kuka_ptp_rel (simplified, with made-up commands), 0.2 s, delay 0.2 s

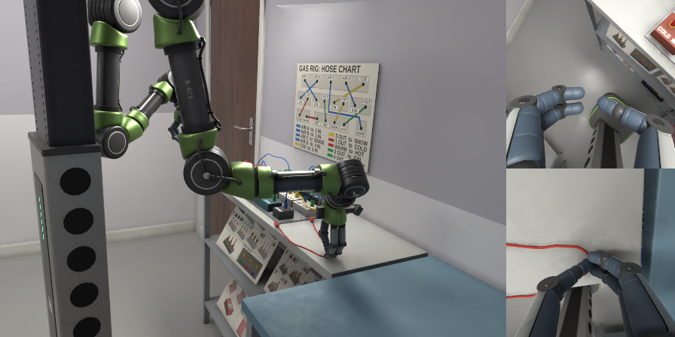R joints 28 4 89 40 -99 81, 461 -345 867, 2 -1 -100, -26 -97 0, 0, tips 0 -6 145, 12 4 146, -12 5 146. L joints 26 -14 140 27 -110 100, 358 341 1058, 11 33 -94, 48 -84 -24, 16, tips 0 17 130, 12 -16 131, -12 -16 130. Torso joints 743. Base. Camera -279 -1016 1334, 56 79 -24, 82 -57 3

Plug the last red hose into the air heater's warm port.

; hold
